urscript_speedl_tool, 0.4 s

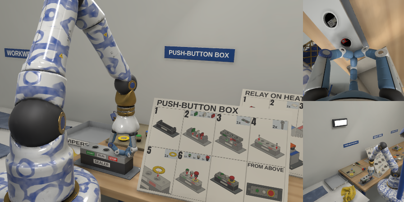R -78 405 887, 1 100 1, 100 -1 8, 4, tips 0 -9 131, 9 5 132, -8 6 131. Base. Camera 468, 1 23 97, 100 -3 0

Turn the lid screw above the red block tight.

speedl(in_tool([0.000, 0.000, 0.001, 0.00, -0.01, 1.99]), a=5)
rq_move(255)
set_thumb([0.000, 0.000, 0.000])
set_index([-0.004, 0.001, 0.000])
set_middle([0.000, 0.000, 0.000])
set_base([0.000, 0.000, 0.000])
